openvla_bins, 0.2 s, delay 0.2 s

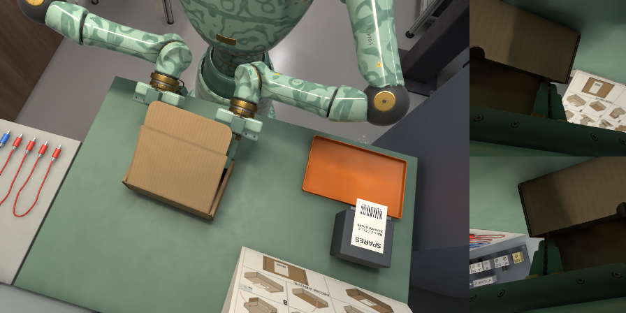R -214 -49 768, -32 94 12, 93 33 -13, 3. L -24 15 756, -32 94 10, 95 32 2, 2. Base. Camera 1591, 6 -34 -94

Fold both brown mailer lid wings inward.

127 128 117 151 135 127 11 127 127 117 150 136 127 11 128 128 128
